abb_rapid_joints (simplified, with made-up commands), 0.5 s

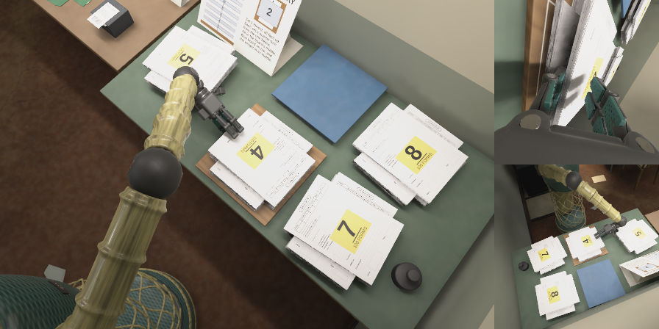R joints 108 -6 31 61 110 102 55, 876 -103 77, -14 -83 -54, -9 -53 84, 45. Torso joints 618. Base. Camera 493 -494 1160, 26 24 -93, 54 -84 -7
MoveAbsJ [108.4,-6.1,31.4,60.7,109.6,101.8,55.1], v10, fine, tool0;
g_MoveTo 44.5;
Set_torso [618.1];
Set_base [0.0,0.0,0.0];

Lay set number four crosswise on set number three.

MoveAbsJ [107.3,-7.8,32.2,57.8,110.1,102.7,54.6], v50, fine, tool0;
g_MoveTo 44.3;
Set_base [-0.2,0.0,0.0];
